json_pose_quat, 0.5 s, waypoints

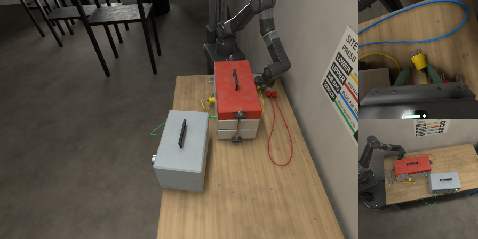R 544 55 870, -44 -1 -90, 33 93 -17, 47. Base. Camera 1523 -561 1800, -68 5 -73, 19 98 -10
{"arm": {"position": [0.544, 0.055, 0.870], "rotation": [0.220, -0.180, -0.958, 0.045], "gripper": 0.047}, "base": [0.000, 0.000, 0.000]}

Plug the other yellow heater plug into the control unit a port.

{"arm": {"position": [0.542, 0.060, 0.898], "rotation": [0.192, -0.153, -0.967, 0.060], "gripper": 0.048}}
